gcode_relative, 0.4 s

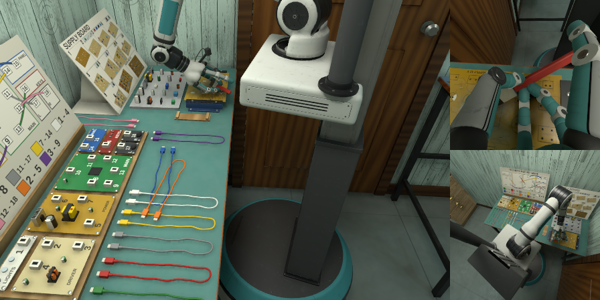R 367 -192 839, -72 -34 -60, 26 67 -69, 9, tips 0 -14 145, 89 -29 145, 6 10 145, -8 9 145, -89 -29 145. Base. Camera -31 914 1461, 24 -74 -62, -95 -32 1

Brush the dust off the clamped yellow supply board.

G91 G1 X-2.2 Y8.4 Z0.7 A0.0 B0.0 C0.0 S14.7
